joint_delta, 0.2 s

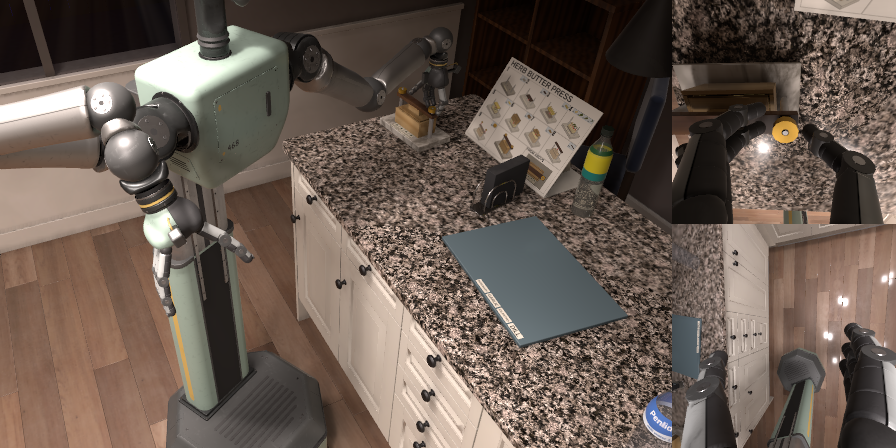R joints 39 114 -4 138 -75 26 -104, 380 -384 451, 43 8 -90, -38 -89 -26, 126, tips 0 -75 145, 23 74 147, 0 74 147, -23 74 147. L joints 10 48 88 56 -31 -106 94, 151 860 143, 1 0 -100, 89 -46 1, 41, tips 0 30 145, 23 -29 147, 0 -29 147, -23 -102 129. Torso joints 920. Base. Camera 989 -878 1187, -45 63 -63, 81 58 1

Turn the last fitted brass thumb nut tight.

Ri500500500m500500500r500500500 L487486457527648503671501t500500500i500500500m500500500r500500500 B500500500
